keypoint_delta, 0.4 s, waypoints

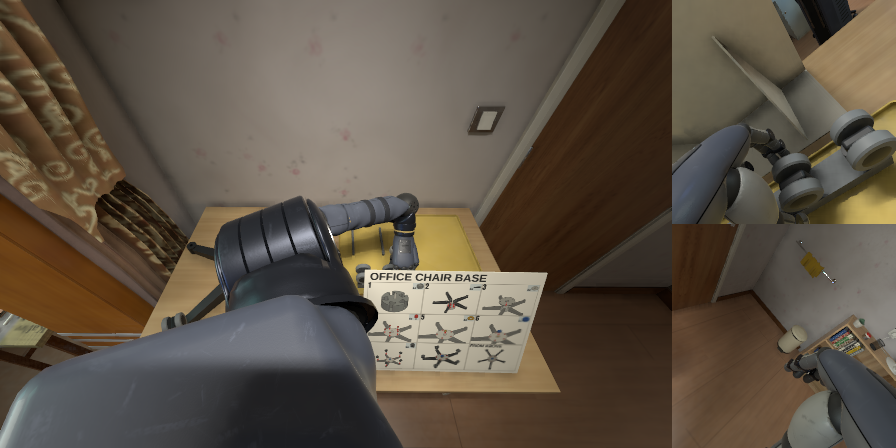R 490 238 -245, 0 100 0, 95 0 32, 96, tips 15 -12 123, 21 106 124, 4 106 125, -13 107 122, -28 104 102. L 184 697 420, 0 100 -1, 1 1 100, 62, tips 15 -8 124, 24 -85 125, 6 -85 125, -10 -40 66, -22 -39 60. Base. Head 72 48. Camera 770, 0 74 67, 100 0 0

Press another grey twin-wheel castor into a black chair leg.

R500500500 L499505499502499497502500506t500498500i500502500m500502500r500500500l500500500 B500500500
